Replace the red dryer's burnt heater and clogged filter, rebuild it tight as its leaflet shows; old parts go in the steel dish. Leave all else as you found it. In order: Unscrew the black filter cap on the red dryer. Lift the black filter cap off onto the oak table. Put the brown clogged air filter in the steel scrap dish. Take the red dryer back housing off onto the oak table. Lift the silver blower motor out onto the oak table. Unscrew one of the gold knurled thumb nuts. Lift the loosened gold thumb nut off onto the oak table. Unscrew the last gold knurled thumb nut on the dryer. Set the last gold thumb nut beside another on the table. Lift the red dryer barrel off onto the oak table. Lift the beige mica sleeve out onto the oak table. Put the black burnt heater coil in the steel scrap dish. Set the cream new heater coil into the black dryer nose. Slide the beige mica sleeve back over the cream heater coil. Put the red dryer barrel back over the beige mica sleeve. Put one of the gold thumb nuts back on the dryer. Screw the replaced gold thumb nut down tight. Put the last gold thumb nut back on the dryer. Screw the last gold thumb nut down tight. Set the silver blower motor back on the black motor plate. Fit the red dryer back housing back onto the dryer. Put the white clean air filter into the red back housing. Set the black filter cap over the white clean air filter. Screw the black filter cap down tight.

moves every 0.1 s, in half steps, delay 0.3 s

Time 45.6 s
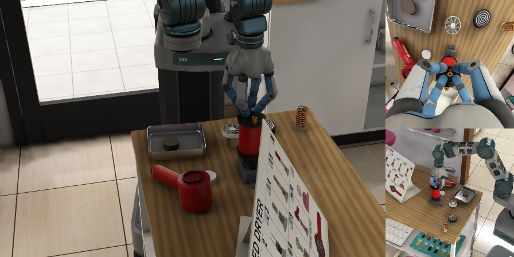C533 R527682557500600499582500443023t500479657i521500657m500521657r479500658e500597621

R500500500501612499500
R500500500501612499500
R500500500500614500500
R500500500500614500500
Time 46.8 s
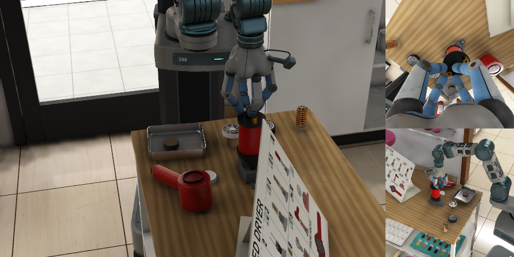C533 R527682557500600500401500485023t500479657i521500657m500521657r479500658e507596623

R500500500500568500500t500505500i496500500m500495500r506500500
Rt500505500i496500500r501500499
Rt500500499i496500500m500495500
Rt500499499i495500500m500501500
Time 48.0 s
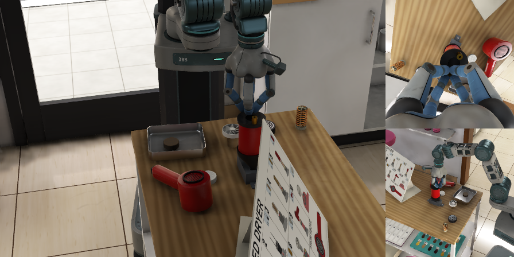C533 R527682557500600500400500493006t500488657i512500656m500513657r487500657e507596623

R497498500500388500500
R497498500500388500500
R499498499500388500500
R499498499500386500500
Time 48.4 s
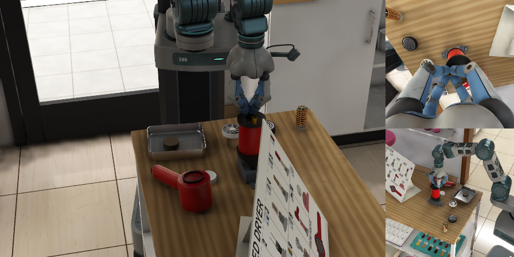C533 R527682557500600500431500428006t500488657i512500656m500513657r487500657e505596622

R499498499500386500500
R499498499500388500500
R499498499500388500500
R499498499499388499500
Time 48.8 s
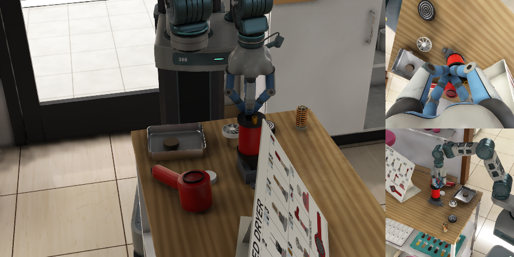C533 R527682557500600500507500400006t500488657i512500656m500513657r487500657e503596622

R499498499499388499500
R499498499500388500500
R499498499500388500500
R499498499500386500500
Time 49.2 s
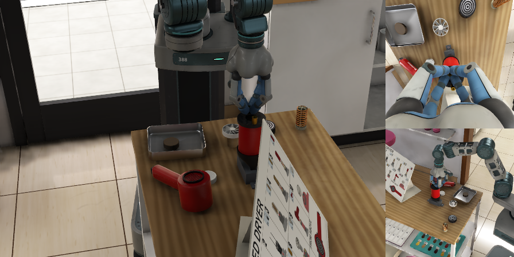C533 R527682557500600500578500437006t500488657i512500656m500513657r487500657e500597621

R499498499500386500500
R499498499500388500500
R499498499500388500500t500514492i480500487m500479487r522500487
R500498500500388500500t500505497i493500496m500492496r508500496
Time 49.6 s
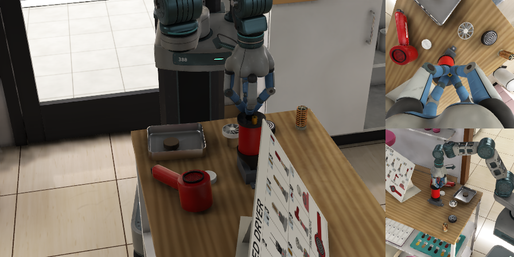C533 R527682557500600500597500526006t500488657i512500656m500513657r487500657e498598620

R500498500500394500500t500499500i501500500m500501500r499500500
R500498500499432499500t500497500i503500500m500503500r497500500
Rt500495500i505500500m500505500r495500500
R500500500t500492500i508500500m500507500r494500499
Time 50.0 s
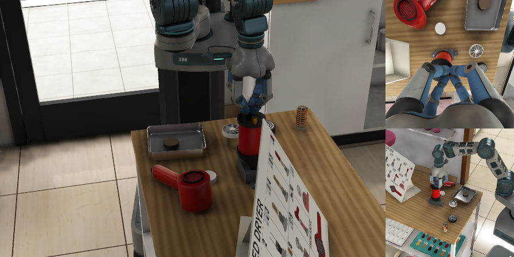C533 R527682557500600500548500588008t500487657i513500657m500514657r486500658e497599620

Rt500494500i505500501m500505500
Rt500497500m500502500r497500500
hold
R500500500500524500500
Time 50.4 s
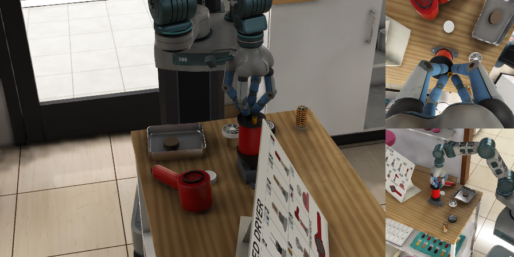C533 R527681557500600500538500593022t500479657i520500657m500521657r480500657e496599620

R500500500500568500500
R500500500500600500500
R500500500501612501500e503500500
R500500500501614501500
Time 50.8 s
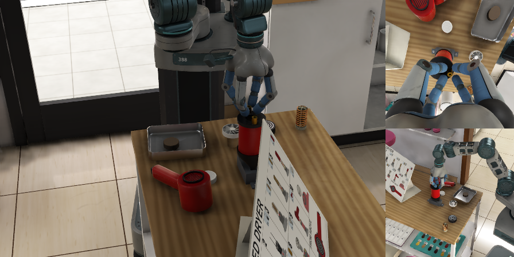C533 R527681557500600500550500587023t500479657i521500658m500521657r479500657e496599620

R499500501500614500500
R501500501500612500500
R500498500500612500500
R499500499500612500500
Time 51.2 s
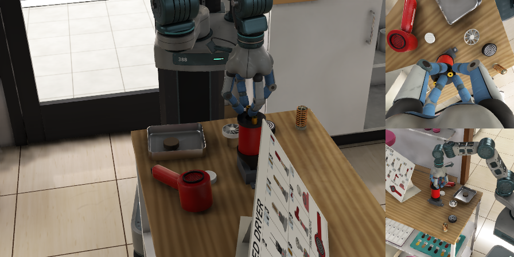C533 R527682557500600500599500512023t500479657i521500658m500521657r479500657e498598620

R500500500500612500500
R500500500500612500500
R500498500500614500500
R500500500500614500500
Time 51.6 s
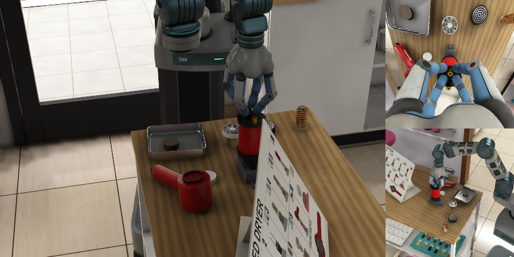C533 R527682557500600500583500444023t500479657i521500658m500521657r479500657e499598621

R500500500500612500500
R500500500500612500500
R500500500500612500500
R500500500500612500500
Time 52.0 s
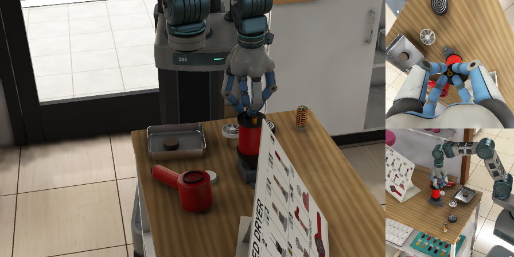C533 R527681557500600500503500400023t500479657i521500658m500521657r479500657e502597621

R500500500500612500500
R499500501500612500500
R499500501500612500500
R500498500499614501500
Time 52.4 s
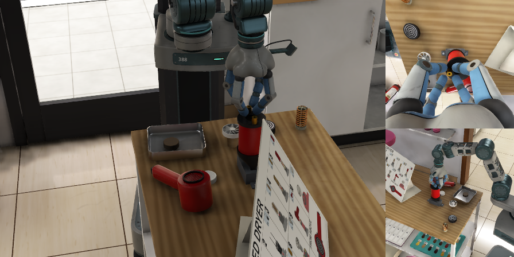C533 R527682557500600500436500423023t500479657i521500658m500521657r479500657e504596622

R500498500499614501500
R500500500500612500500t500504500i495500500m500496500r505500500
R500500500500612500500
R500500500500588500500t500505500i494500500m500496500r505500500
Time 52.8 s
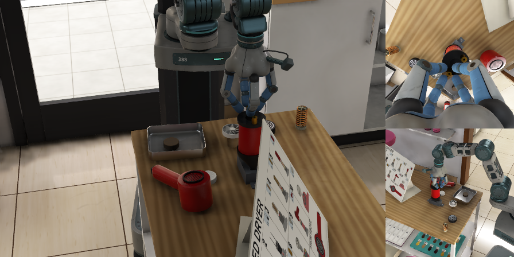C533 R527681557500600500400500496023t500479657i521500658m500521657r479500657e507596623

R501500501500544500500t500505500i494500500m500496500r505500500
Rt500505500i494500500m500496500r505500500
Rt500505500i499500499m500496500r503500500
Rt500501500i497500499m500499500r502500499
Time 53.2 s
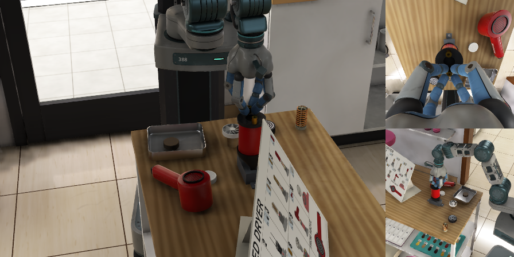C533 R527681557500600500421500561014t500484657i515500658m500517657r484500657e510596624

R499502501500474500500t500508495i485500492m500488493r513500492e490500498
R497502500500430500500t500515490i475500485m500478486r524500485
R497500500500400500500t500519487i469500479m500472481r530500480
R500498500500388500500t500518489r529500481
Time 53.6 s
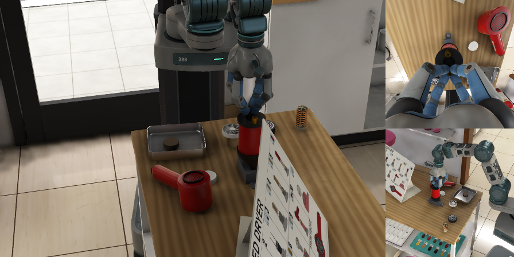C533 R527681557500600500417500557009t500486658i513500658m500514657r486500658e510596624

R499498501500386500500m500474483
R497498500500388500500
R497498500500388500500
R497498500500388500500
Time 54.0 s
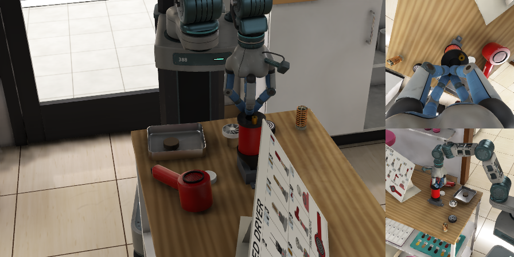C533 R527682557500600500402500482006t500488656i512500657m500513656r487500657e507596623

R497498500500388500500
R497498500500388500500
R499498499501386499500
R499498499501386499500
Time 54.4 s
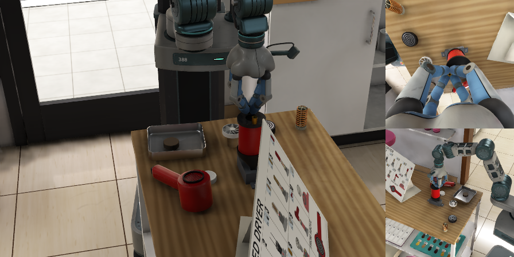C533 R527682557500600500447500415006t500488656i512500657m500513656r487500657e504596622

R499498499500388500500
R499498499500388500500
R499498499500388500500
R499498499500388500500
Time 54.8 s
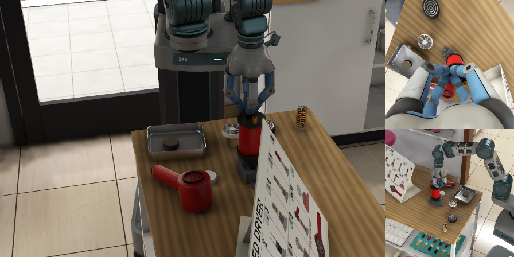C533 R527682557500600500517500401006t500488656i512500657m500513656r487500657e502596622

R499498499500388500500
R499498499500386500500
R499498499499386499500
R499498499499388499500
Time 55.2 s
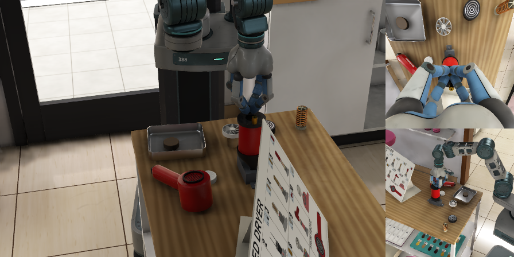C533 R527682557500600500584500446006t500488656i512500657m500513656r487500657e500597621

R499498499500388500500
R499498499499388501500
R499498499500388500500t500509495i484500491m500486492r515500492
R499498499500386500500t500501500i501500500m500501500r501500500
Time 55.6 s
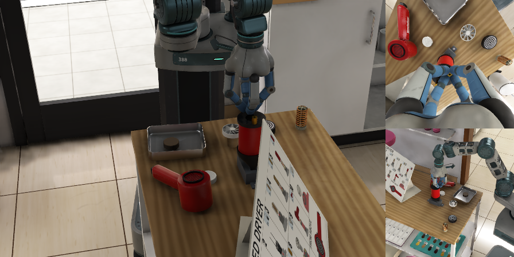C533 R527682557500600500597500526006t500488656i512500657m500513656r487500657e498598620

R500498500499412499500t500498500i502500500m500502500r498500500
R500498500499456499500t500496500i504500500m500504500r496500500
R500500500t500493499i508500499m500505499r494500499
Rt500494500m500506500r494500499
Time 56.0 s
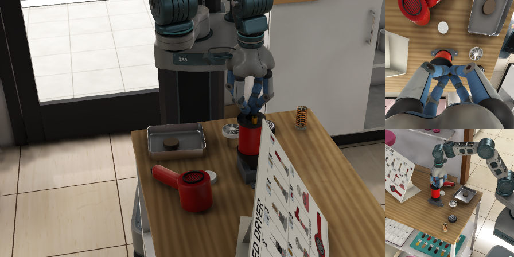C533 R527681557500600500543500590010t500487657i514500658m500515657r485500658e496599620

Rt500496501i504500500m500503501r496500500
hold
hold
R501500501
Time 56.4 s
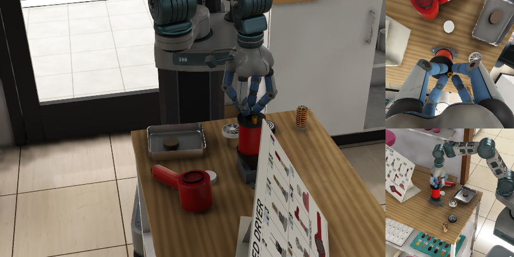C533 R527681557500600500538500593021t500480656i521500657m500520657r480500657e496599620

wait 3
R500500500500546500500
R500500500500592500500
R500500500500612500500e503500500
R500500500500612500500
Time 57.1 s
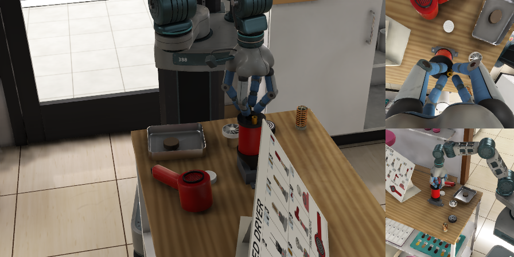C533 R527681557500600500541500591022t500479657i521500658m500521658r479500657e496599620

R497498500500612500500
R500498500500614500500
R501500501501614501500
R500500500501612499500
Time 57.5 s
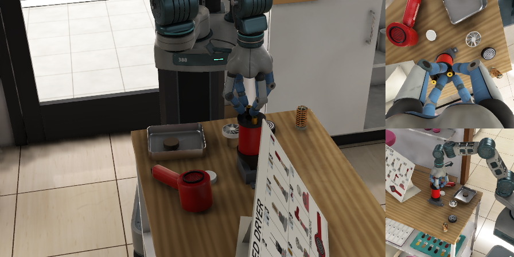C533 R527681557500600499597500523022t500479657i521500658m500521658r479500657e497598621

R500500500501612499500
R500500500500612500500
R500500500500612500500
R500500500500612500500
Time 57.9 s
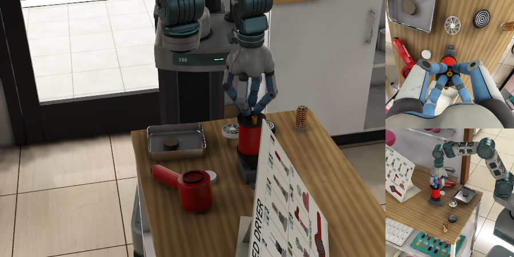C533 R527681557500600500582500443022t500479657i521500658m500521658r479500657e499598621

R500500500500612500500
R500500500500614500500
R500500500500614500500
R500500500500612500500
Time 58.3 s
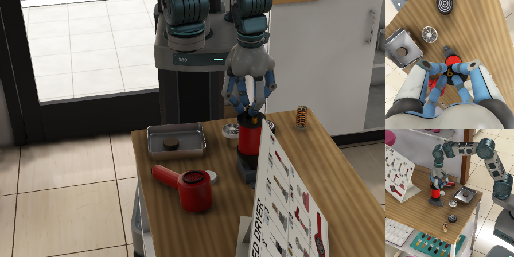C533 R527681557500600500524500403022t500479657i521500658m500521658r479500657e501597622

R500500500500612500500
R500500500500612500500
R500500500500612500500
R500500500500612500500e507498502
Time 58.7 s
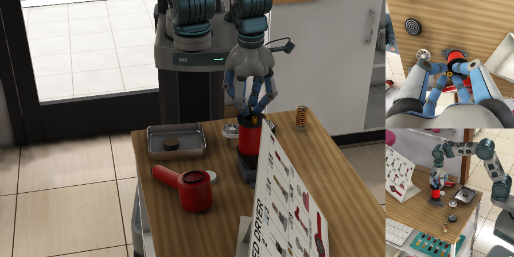C533 R527681557500600500444500417022t500479657i521500658m500521658r479500657e504596622

R500498500500612500500
R499500501500614500500t500504500i495500500m500495500r504500500
R499500501500614500500
R500500500500604500500t500504500i495500500m500495500r505500500
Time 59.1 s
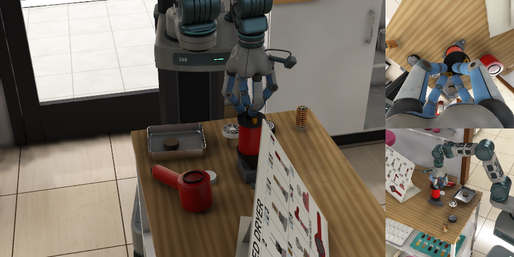C533 R527681557500600500401500485022t500479657i521500658m500521658r479500657e507596623

R500500500500566500500t500505500i495500500m500495500r505500500
Ri495500500m500495500r505500500
Rt500505500i495500500m500497500r505500500
Rt500503498i494500497m500494497r505500498
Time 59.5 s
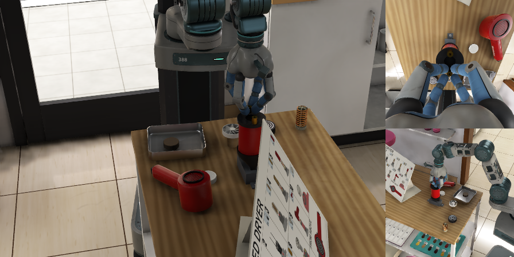C533 R527681557500600500419500558013t500484657i516500658m500516658r483500657e509596624

R500500500500492500500t500510494i483500490m500482490r516500491
R500500500500454500500t500517489i473500482m500472482r526500483
R500498500500412500500t500518489i471500480m500471480r528500481
R500498500500392500500
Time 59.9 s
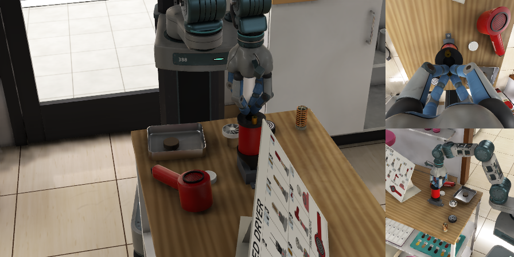C533 R527681557500600500420500560008t500487657i513500658m500513658r486500658e509596624

R500498500500388500500
R500498500500388500500i473500481
R500498500500388500500
R500498500500388500500
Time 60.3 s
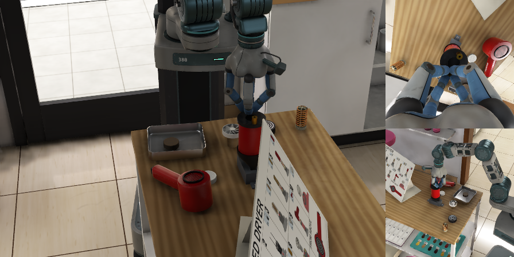C533 R527682557500600500400500503006t500488656i512500657m500512657r487500657e508596623

R499498501500388500500
R499498501501386499500
R500498500501386499500
R500498500500388500500
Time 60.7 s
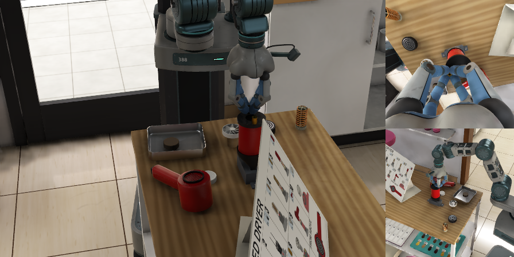C533 R527682557499600500430499429006t500488656i512500657m500512657r487500657e505596622

R500498500500388500500
R500498500500388500500
R500498500500388500500
R500498500500388500500
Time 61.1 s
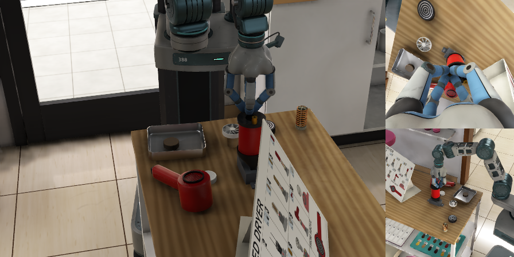C533 R527682557500600500516500401006t500488656i512500657m500512657r487500657e502597622

R500498500500388500500
R500498500500388500500
R500498500500388500500
R499498499500388500500
